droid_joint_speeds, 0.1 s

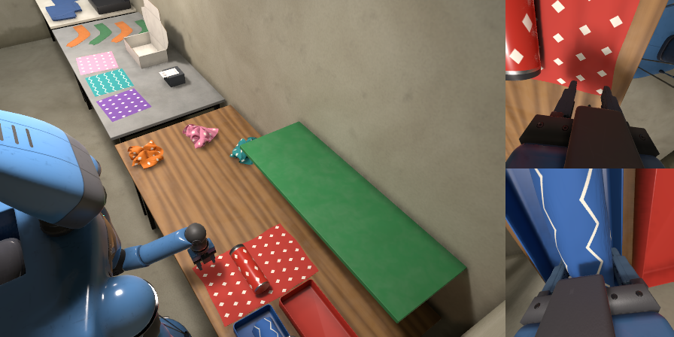R joints 27 6 109 2 -110 -115, 441 -388 58, 10 0 -100, 100 -1 10, 75. L joints -22 -7 123 -2 -111 -70, 377 108 56, 10 0 -99, -99 1 -10, 48. Torso joints 672. Base. Camera 135 -597 1348, 38 59 -72, 85 -52 2

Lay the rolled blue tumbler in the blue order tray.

[0.03, -0.08, 0.03, -0.05, -0.07, -0.05, 0.28, 0.01, 0.00, 0.00, 0.00, 0.00, -0.01, 0.49, 0.000, 0.000, 0.000, 0.00]
